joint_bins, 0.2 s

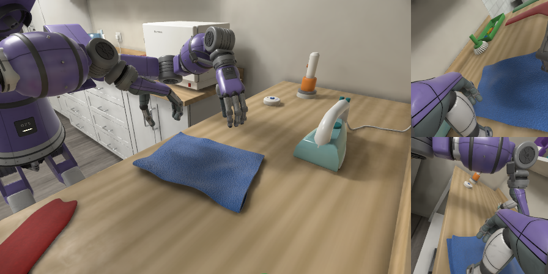R joints 133 -1 -91 98 68 -52 46, 422 254 99, 11 13 -99, 43 89 16, 53, tips 15 13 125, 21 81 126, 4 81 126, -13 82 121. L joints 90 65 -32 88 86 -80 -24, 564 374 100, 8 5 -100, -79 61 -3, 53, tips 15 -14 124, 21 -81 125, 4 -83 125, -12 -83 122. Torso joints 359. Camera 907 -120 371, -57 66 -49, 76 65 -1

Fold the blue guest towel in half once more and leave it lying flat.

129 134 129 139 118 111 159 142 128 128 128 128 128 128 128 128 128 128 128 128 111 148 133 159 124 142 172 145 127 130 128 128 127 128 128 129 128 128 128 128 128
